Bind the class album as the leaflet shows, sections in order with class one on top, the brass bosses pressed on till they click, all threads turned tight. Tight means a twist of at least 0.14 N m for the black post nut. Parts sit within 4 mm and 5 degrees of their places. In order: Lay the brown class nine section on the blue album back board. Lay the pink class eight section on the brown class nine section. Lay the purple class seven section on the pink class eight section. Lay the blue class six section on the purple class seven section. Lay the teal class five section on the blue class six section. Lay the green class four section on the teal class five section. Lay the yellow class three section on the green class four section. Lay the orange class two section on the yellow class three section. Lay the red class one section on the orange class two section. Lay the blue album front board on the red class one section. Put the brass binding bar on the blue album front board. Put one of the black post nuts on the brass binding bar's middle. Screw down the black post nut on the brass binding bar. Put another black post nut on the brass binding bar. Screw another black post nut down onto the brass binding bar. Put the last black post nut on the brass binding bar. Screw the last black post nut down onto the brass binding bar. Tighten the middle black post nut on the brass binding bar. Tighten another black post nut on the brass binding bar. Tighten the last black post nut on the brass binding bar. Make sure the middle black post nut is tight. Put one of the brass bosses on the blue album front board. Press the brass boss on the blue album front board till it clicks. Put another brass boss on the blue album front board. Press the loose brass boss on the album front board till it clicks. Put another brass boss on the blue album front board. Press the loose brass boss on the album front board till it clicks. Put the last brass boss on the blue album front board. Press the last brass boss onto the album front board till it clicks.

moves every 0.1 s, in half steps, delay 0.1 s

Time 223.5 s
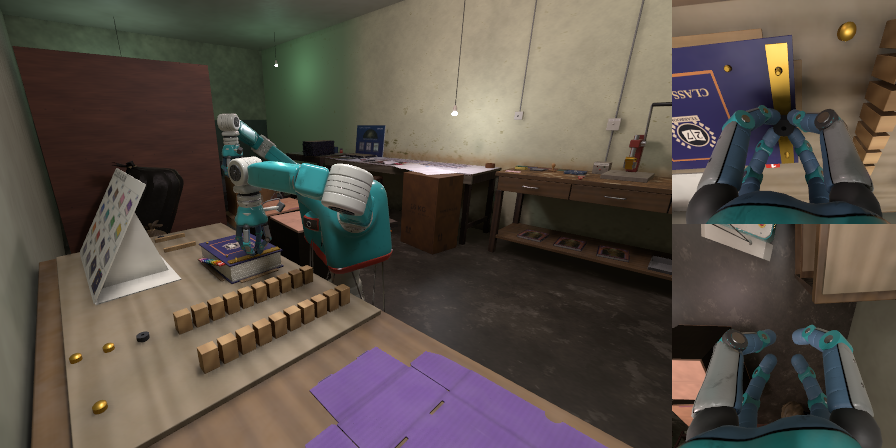C518 R390547596500600500401500513028t500479623i521500623m500521624r479500623e410524659 L441578456500600500598500478016t500514623i515500623m500485623r485500623e504530420

L503494499500466500500t500502500i502500500m500499500r498500500
L503494499500416500500t500503500i503500500m500498500r497500500
L502494501500392500500t500503500m500498500r497500500e503490503
L502496501500388500500i501500499m500499499
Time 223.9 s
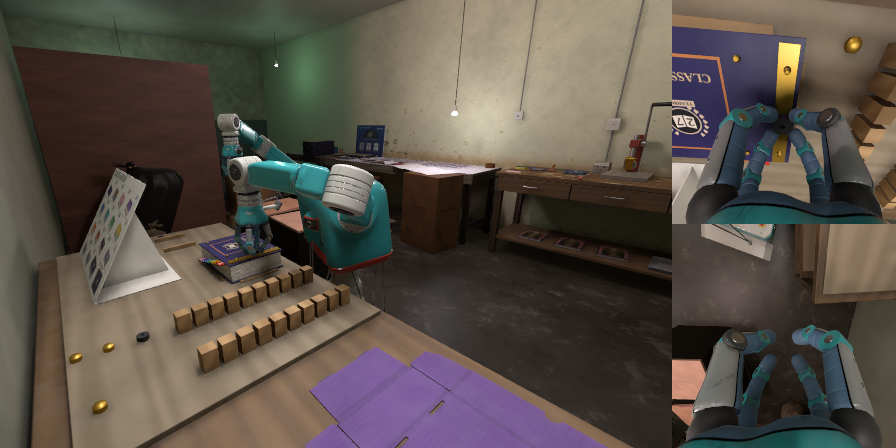C518 R390547596500600500401500513028t500479623i521500623m500521624r479500623e410524659 L441578456501600500599499512022t500517623i518500623m500482624r483500623e504530420

L502496501500386500500
L500498500500386500500t500501500i501500500m500499500
L500498500500388500500m500499500e502490505
L502498501498388499500t500501500
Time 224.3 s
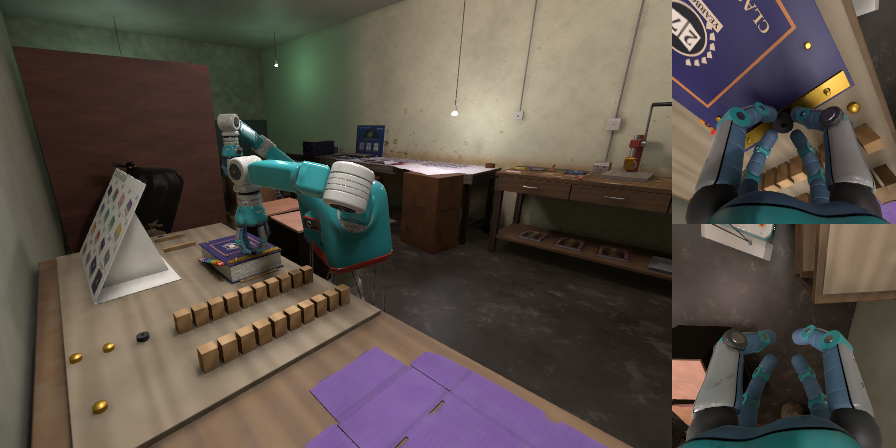C518 R390547596500600500401500513028t500479623i521500623m500521624r479500623e410523660 L441577456500600500558500582025t500519623i519500623m500481623r481500623e504529420

L502496501500386500500r499500500
L502498501500388500500t500501500i501500500
L502498501500388500500e502490505
L501498503500388500500
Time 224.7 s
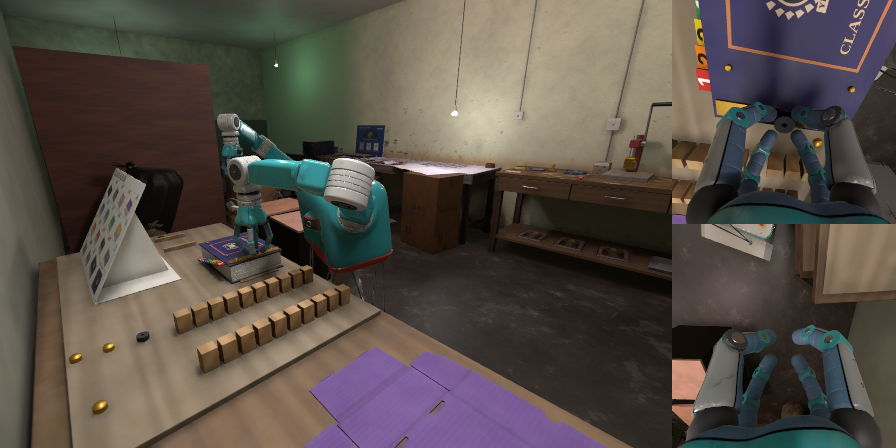C518 R390547596500600500401500513028t500479623i521500623m500521624r479500623e410524660 L441577456500600500478500598026t500520623i520500623m500480623r480500623e505527421

L501496503500386500500
L502496501500386500500
L502498501500388500500e502490505
L502498501500388500500
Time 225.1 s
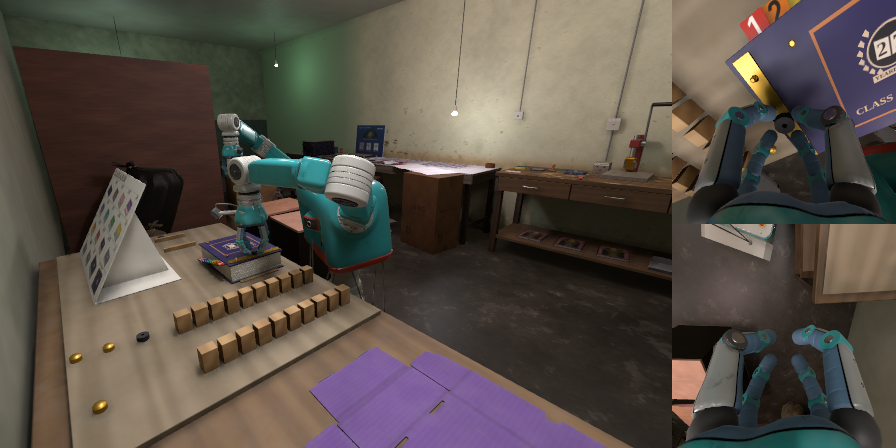C518 R390547596500600500401500513028t500479623i521500623m500521624r479500623e410524659 L441577456500600500413500550026t500520623i520500623m500480623r480500623e505526422

L502496501498386499500
L500498500498386499500
L500498500500388500500e502490505
L502496501500388500500
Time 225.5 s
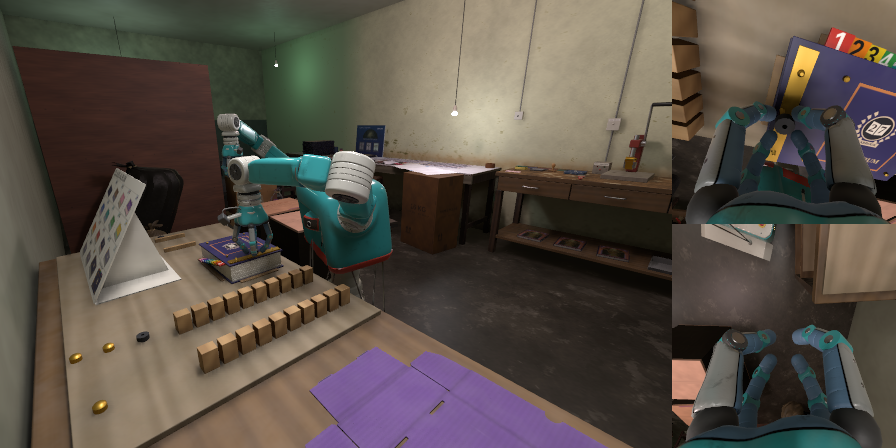C518 R390547596500600500401500513028t500479623i521500623m500521624r479500623e410524659 L441578456500600499405500469026t500520623i520500623m500480623r480500623e505524423

L502496501500386500500
L502498501500386500500
L502498501500388500500e504490506
L503498499500388500500
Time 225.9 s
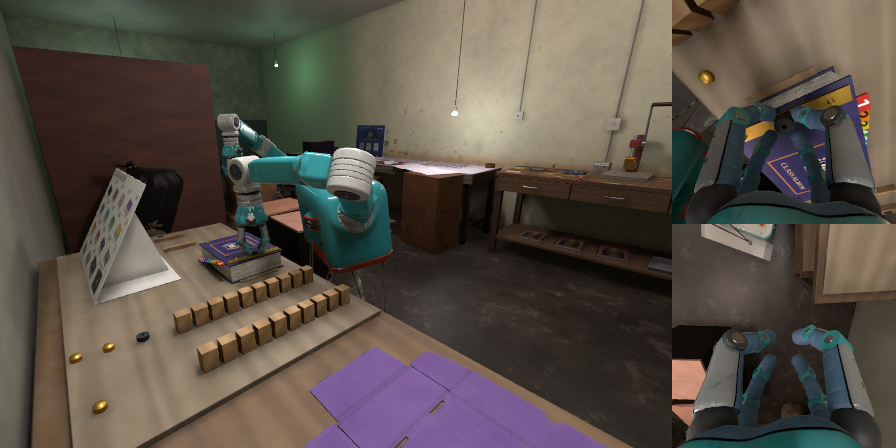C518 R390547596500600500401500513028t500479623i521500623m500521624r479500623e410524659 L441577456500600500459500409026t500520623i520500623m500480623r480500623e506522423

L502496501500386500500
L500496500500388500500
L500498500500388500500e501486507
L502498501500394500500t500496500i496500500m500504500r504500500
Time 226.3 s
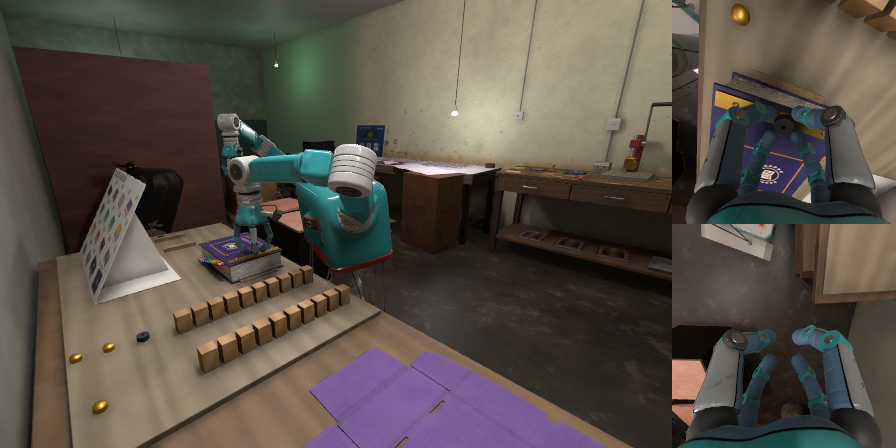C518 R390547596500600500401500513028t500479623i521500623m500521624r479500623e410524659 L441577456500600500539500408026t500520623i520500623m500480623r480500623e506521424

L504500502500434500500m500505500r505500500
L502504501500476500500t500496500i496500500m500505500r505500500
Lt500496500i495500500m500501500r505500500
Lt500496500i495500500r500500499
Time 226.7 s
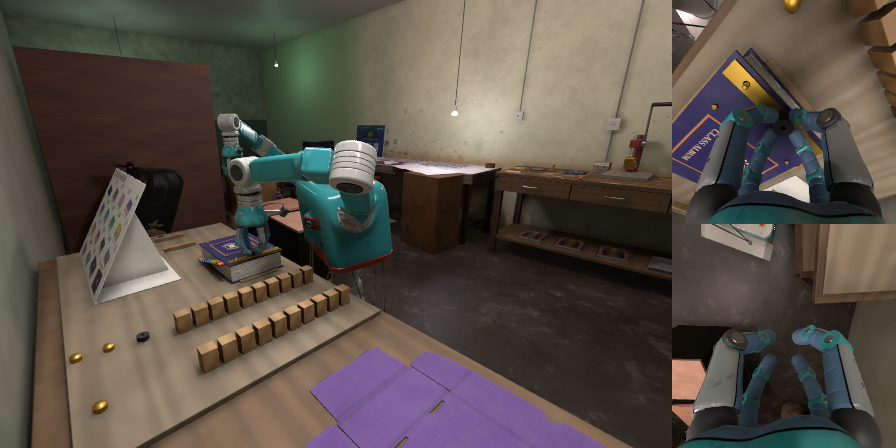C518 R390547596500600500401500513028t500479623i521500623m500521624r479500623e410524660 L441578456500600499572500431019t500516623i517500623m500483624r484500623e507519425

Lt500498499i496500498m500506498r505500498
Lt500493496i488500493m500515493r514500493
Lt500490494i484500491m500519490r518500491
Li485500492
L502498501500524500500m500517491
L502498501500568500500i485500492
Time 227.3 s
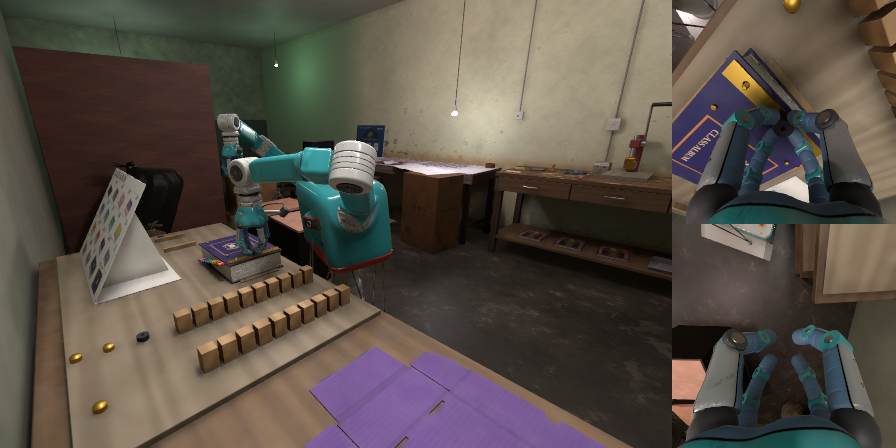C518 R390547596500600500401500513028t500479623i521500623m500521624r479500623e410524660 L441578456500600499571500429016t500514622i515500623m500485623r485500623e507519425

L502498501500600500500
L502498501500610500500t500489494i483500491m500518490r518500490e499506497
L502496501500610500500i482500490m500520489r519500489
L502496501500610500500t500487492i480500488m500522487r521500487
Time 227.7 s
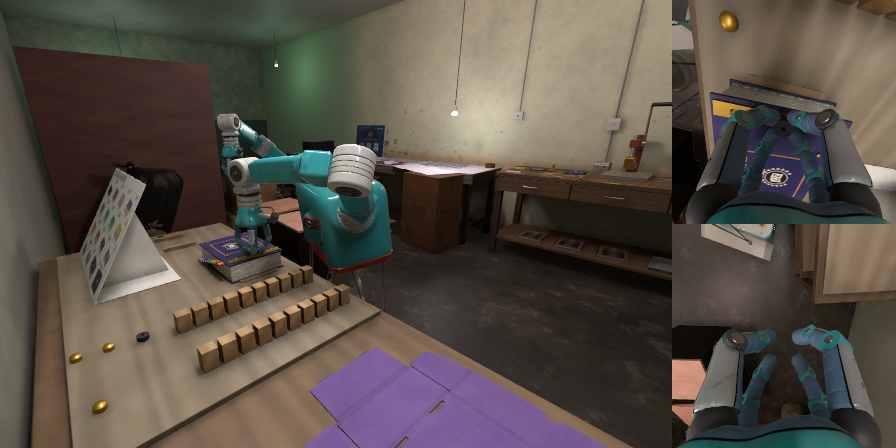C518 R390547596500600500401500513028t500479623i521500623m500521624r479500623e410524660 L441578456500600500507500400016t500514622i515500622m500485623r485500623e506521424

L502498501500612500500t500486492m500522487r522500487
L504496502499612502500e502506496
L504496500499612502500
L504496500500612500500
